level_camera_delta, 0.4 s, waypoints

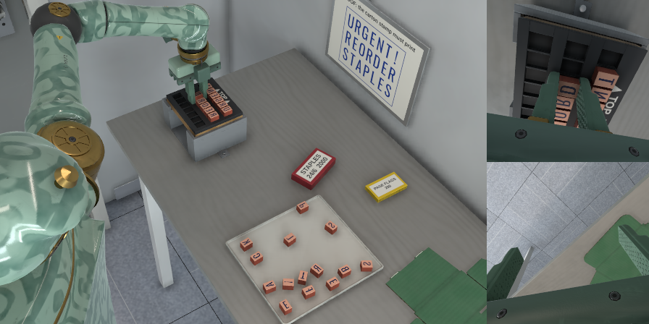R 105 804 143, 0 100 0, 2 0 100, 110. L -106 961 1065, 1 100 0, 85 -1 53, 21. Base. Camera 1066, 0 75 66, 100 0 0

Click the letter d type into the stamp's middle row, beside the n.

R501500501 L501500497499500499479 B500500500
